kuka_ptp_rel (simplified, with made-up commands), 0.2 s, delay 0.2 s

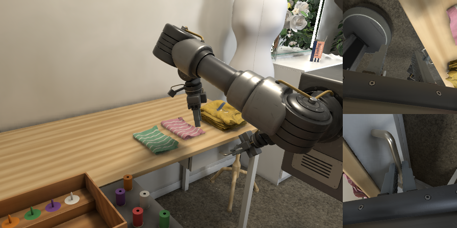R joints 69 35 -117 110 -5 -58 27, 548 -150 715, 69 21 -69, -70 -1 -71, 10. L joints 109 13 -112 84 -68 30 27, 549 95 933, -15 -15 -98, 70 -71 0, 47. Torso joints 664. Base. Camera -209 811 1392, 73 -56 -39, -60 -80 4

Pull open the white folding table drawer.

R: PTP_REL {A1 -0.39, A2 0.42, A3 -1.08, A4 1.86, A5 2.57, A6 -1.71, A7 -1.76}
R: GRIP(0.5)
L: PTP_REL {A1 0.04, A2 0.11, A3 0.11, A4 0.32, A5 0.00, A6 -0.14, A7 0.21}
SET_base({forward 0.3, left 0.0, turn_left 0.00})
